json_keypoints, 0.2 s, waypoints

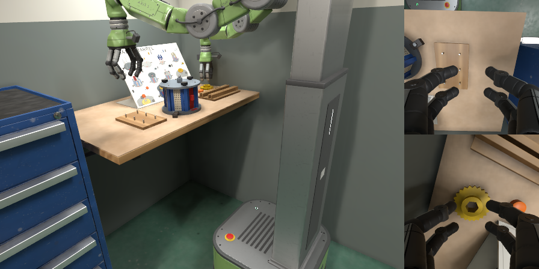R 604 -318 866, 0 0 -100, -40 92 0, 42, tips 18 -29 147, 18 29 147, -18 29 147, -18 -29 146. L 441 344 1013, 0 0 -100, 1 100 0, 39, tips 18 27 146, 18 -28 146, -18 -28 147, -18 28 147. Base. Camera -370 907 1179, 59 -70 -40, -78 -63 -4
{"right": {"points": [603.9, -318.0, 985.7, 616.4, -346.5, 865.7, 591.7, -289.6, 865.6], "thumb": [18.4, -29.0, 147.1], "index": [18.4, 29.0, 146.6], "middle": [-18.4, 28.8, 146.5], "ring": [-18.4, -28.8, 146.4]}, "left": {"points": [440.6, 344.7, 1133.2, 441.2, 373.6, 1013.1, 440.8, 314.7, 1013.3], "thumb": [18.4, 27.0, 146.4], "index": [18.4, -27.9, 146.5], "middle": [-18.4, -27.6, 146.6], "ring": [-18.4, 27.7, 146.8]}, "base": [0.0, 0.0, 0.000]}

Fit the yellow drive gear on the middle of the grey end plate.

{"right": {"points": [604.0, -317.4, 980.3, 616.4, -346.0, 860.3, 591.7, -288.9, 860.3], "thumb": [18.4, -29.1, 147.0], "index": [18.4, 29.1, 146.6], "middle": [-18.4, 29.5, 146.7], "ring": [-18.4, -29.0, 146.3]}, "left": {"points": [440.6, 345.0, 1133.1, 441.1, 373.8, 1013.0, 440.8, 315.0, 1013.3], "thumb": [18.4, 27.6, 146.4], "index": [18.4, -28.6, 146.5], "middle": [-18.4, -28.0, 147.0], "ring": [-18.4, 28.2, 146.5]}, "base": [0.1, 0.0, 0.000]}
